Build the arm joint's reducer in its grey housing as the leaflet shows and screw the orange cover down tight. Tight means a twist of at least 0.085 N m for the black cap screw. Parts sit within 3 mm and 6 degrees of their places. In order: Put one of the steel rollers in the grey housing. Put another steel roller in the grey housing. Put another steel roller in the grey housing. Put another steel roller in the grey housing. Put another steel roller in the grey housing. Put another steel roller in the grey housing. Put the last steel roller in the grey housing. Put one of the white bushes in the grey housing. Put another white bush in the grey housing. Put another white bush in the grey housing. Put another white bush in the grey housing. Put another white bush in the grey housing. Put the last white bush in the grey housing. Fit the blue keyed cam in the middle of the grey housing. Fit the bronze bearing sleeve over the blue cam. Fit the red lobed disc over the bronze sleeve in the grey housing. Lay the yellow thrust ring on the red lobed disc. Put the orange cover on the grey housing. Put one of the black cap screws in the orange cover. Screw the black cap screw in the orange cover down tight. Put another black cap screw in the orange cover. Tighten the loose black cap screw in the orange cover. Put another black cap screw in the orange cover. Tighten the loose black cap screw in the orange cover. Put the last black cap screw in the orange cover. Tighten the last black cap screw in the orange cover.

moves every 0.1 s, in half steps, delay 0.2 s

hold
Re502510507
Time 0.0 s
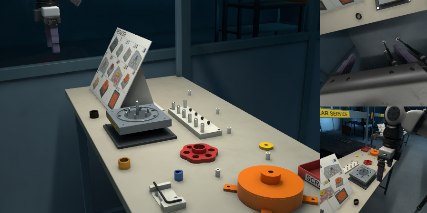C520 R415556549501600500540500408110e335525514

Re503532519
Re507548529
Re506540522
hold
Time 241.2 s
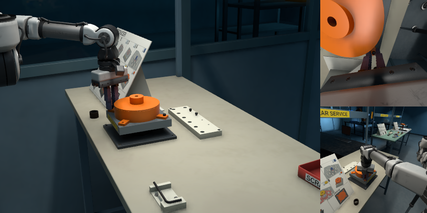C520 R458606546501600500435501424013e368537547

R500502500500382500500
R500500500500384500500e501484498
R500500500500384500500
R500500500500382500500e501484498
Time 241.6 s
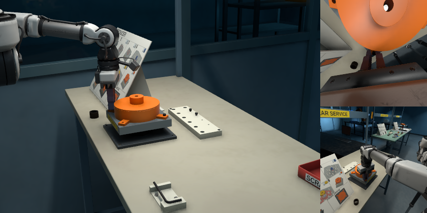C520 R458606546500600500511500401013e368535547

R500500500500382500500
R502500501500382500500e502484499
R502500501500382500500
R500500500500382500500e505480497
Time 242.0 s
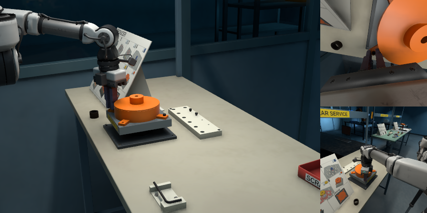C520 R458606546500600500580500439013e368532546

R498500499500384500500
R500500500500384500500e503480497
R502502501500390500500
R502500501500428500500
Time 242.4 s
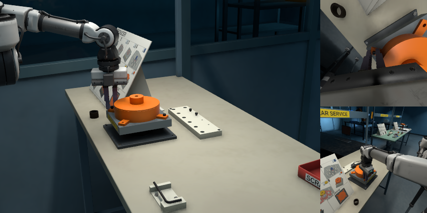C520 R457606546500600500599500516013e369529546

R500500500500470500500
hold
hold
hold
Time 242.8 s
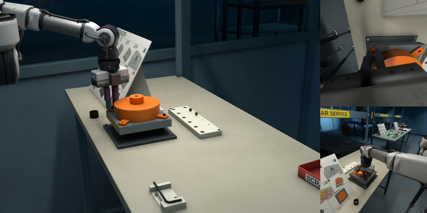C520 R458606546500600500583500556013e370527546

R501500498500500500487
hold
R500500500
hold
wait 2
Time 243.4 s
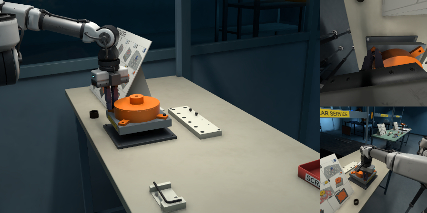C520 R458606546500600500583500556009e370527546

R500500500500524500500e498498499
R500500500500568500500
R500500500500602500500e498512501
R500500500500616500500
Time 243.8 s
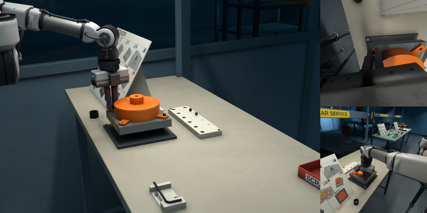C520 R458606546500600500589500546008e370527546

R500500500500616500500e493516502
R500500500500616500500
R500500500500618500500e499514502
R500500500498618499500
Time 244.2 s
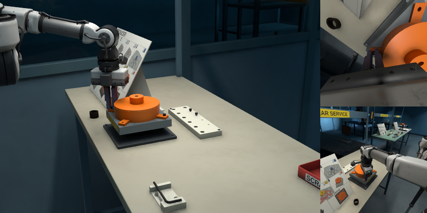C520 R458606546500600501595500470008e369530546

R500500500500618500500e496512501
R500500500500616500500
R500500500500616500500e498512501
R500500500500618500500
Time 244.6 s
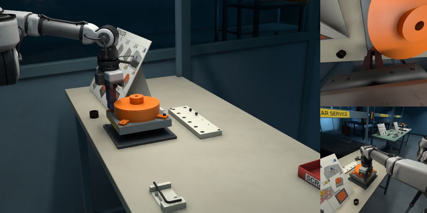C520 R458606546501600500543500410008e368533546

R500500500500618500500e504508501
R500500500500618500500
R500500500500616500500e502506501
R500500500500616500500
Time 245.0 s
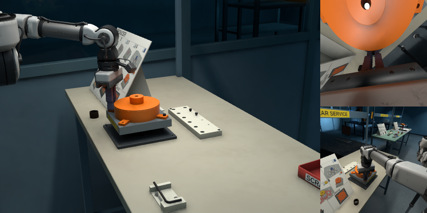C520 R458606546501600500464500407008e368536547

R501500498500618500500
R501500498500618500500e504510501
R501500498499618502500
R501500498500616500500e502504501
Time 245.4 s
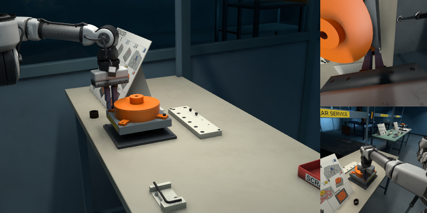C520 R458606546501600500407501463008e367539547

R500500500500616500500
R500500500500618500500e502504501
R501500498500618500500
R501500498500618500500
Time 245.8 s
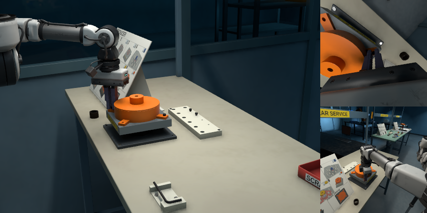C520 R458606546500600500409500542008e368540547

R500500500500592500510e502508501
R500500500500550500504
hold
hold
